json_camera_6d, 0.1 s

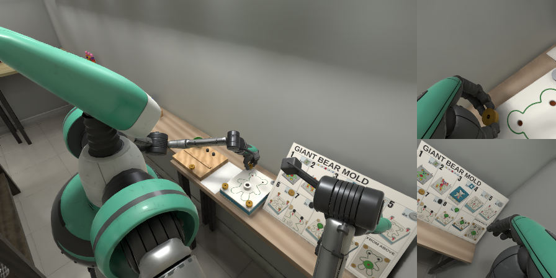R 261 191 466, 3 80 60, 83 -35 42, 96, tips 15 -12 123, 21 106 124, 4 106 125, -13 107 122, -28 104 102. L 190 123 1066, 3 80 61, -73 43 -53, 18, tips 18 -30 124, 24 -64 125, 6 -63 124, -10 -43 56, -22 -42 51. Base. Camera 810, -3 -80 -60
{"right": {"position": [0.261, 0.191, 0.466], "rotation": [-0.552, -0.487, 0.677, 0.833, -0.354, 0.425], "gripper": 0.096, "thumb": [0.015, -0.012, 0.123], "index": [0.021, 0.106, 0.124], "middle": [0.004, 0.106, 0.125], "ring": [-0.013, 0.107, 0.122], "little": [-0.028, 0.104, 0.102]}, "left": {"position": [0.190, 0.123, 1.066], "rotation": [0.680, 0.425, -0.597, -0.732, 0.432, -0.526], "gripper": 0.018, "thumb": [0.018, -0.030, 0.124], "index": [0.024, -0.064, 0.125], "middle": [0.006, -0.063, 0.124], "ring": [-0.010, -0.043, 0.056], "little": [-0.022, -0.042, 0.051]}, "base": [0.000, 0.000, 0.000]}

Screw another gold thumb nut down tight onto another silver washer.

{"right": {"position": [0.263, 0.191, 0.466], "rotation": [-0.552, -0.487, 0.677, 0.833, -0.353, 0.425], "gripper": 0.096, "thumb": [0.015, -0.012, 0.123], "index": [0.021, 0.106, 0.124], "middle": [0.004, 0.106, 0.125], "ring": [-0.013, 0.107, 0.122], "little": [-0.028, 0.104, 0.102]}, "left": {"position": [0.191, 0.125, 1.068], "rotation": [0.671, 0.429, -0.604, -0.740, 0.426, -0.520], "gripper": 0.002, "thumb": [0.010, -0.061, 0.111], "index": [0.022, -0.050, 0.120], "middle": [0.006, -0.052, 0.119], "ring": [-0.010, -0.043, 0.056], "little": [-0.022, -0.042, 0.051]}, "base": [0.000, 0.000, 0.000]}
